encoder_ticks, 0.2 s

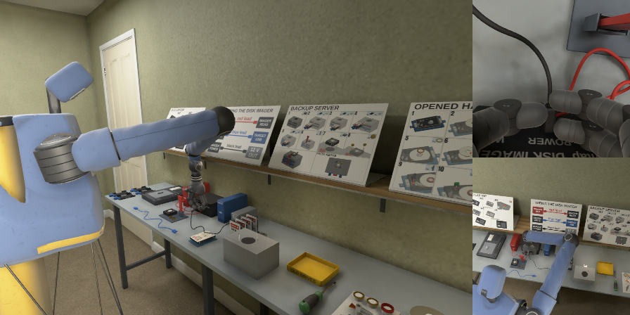R joints 102 5 -113 102 -60 4 78, 672 177 40, 4 11 -99, -31 95 9, 3, tips 0 -15 159, 15 7 160, -15 14 160. Torso joints 621. Base. Camera 142 -1267 621, 47 86 -18, 87 -48 -3
3204,2109,758,3205,1362,2089,2936,3,0,-15,159,15,7,160,-15,14,160,621,0,0,2048

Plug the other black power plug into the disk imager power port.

3205,2108,759,3203,1361,2092,2934,9,0,-18,158,15,16,160,-15,17,160,621,0,0,2048
